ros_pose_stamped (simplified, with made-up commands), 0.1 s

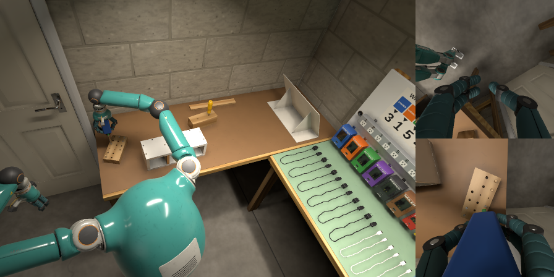R 588 -81 179, 0 -1 -100, 35 94 -1, 35, tips 0 -26 145, 12 26 146, -12 27 146. L 358 337 177, 1 0 -100, 84 54 1, 14, tips 0 16 146, 12 -15 147, -12 -15 147. Base. Camera -361 174 1234, 42 -49 -77, -65 -75 12
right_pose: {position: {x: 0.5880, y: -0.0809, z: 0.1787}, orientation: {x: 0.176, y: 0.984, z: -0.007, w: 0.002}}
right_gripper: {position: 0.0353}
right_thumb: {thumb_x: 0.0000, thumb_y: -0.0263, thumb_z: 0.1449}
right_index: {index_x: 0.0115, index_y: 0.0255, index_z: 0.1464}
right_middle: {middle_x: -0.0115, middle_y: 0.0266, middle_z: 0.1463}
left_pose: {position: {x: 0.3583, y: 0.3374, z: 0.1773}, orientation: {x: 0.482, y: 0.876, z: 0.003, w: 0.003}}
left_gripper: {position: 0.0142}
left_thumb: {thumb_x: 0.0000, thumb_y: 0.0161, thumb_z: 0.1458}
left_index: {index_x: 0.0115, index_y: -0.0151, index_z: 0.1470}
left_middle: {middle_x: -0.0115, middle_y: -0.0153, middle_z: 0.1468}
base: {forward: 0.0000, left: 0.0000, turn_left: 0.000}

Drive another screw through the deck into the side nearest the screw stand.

right_pose: {position: {x: 0.5879, y: -0.0799, z: 0.1707}, orientation: {x: 0.176, y: 0.984, z: -0.007, w: 0.002}}
right_gripper: {position: 0.0206}
right_thumb: {thumb_x: 0.0000, thumb_y: 0.0086, thumb_z: 0.1275}
right_index: {index_x: 0.0115, index_y: -0.0026, index_z: 0.1352}
right_middle: {middle_x: -0.0115, middle_y: -0.0033, middle_z: 0.1343}
left_pose: {position: {x: 0.3581, y: 0.3375, z: 0.1773}, orientation: {x: 0.482, y: 0.876, z: 0.003, w: 0.003}}
left_gripper: {position: 0.0144}
left_index: {index_x: 0.0115, index_y: -0.0151, index_z: 0.1471}
left_middle: {middle_x: -0.0115, middle_y: -0.0148, middle_z: 0.1463}
